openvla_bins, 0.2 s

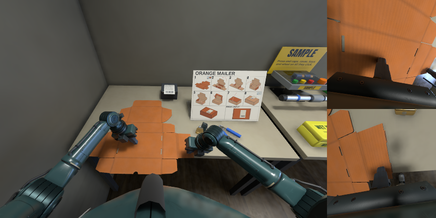R 128 209 646, -27 53 80, 96 20 18, 0. L -149 173 686, 37 63 68, 93 -24 -28, 0. Base. Head -4 43. Camera 610, 0 -73 -68

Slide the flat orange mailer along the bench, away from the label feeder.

157 133 123 128 128 128 0 155 132 123 128 128 128 0 128 128 128 128 128
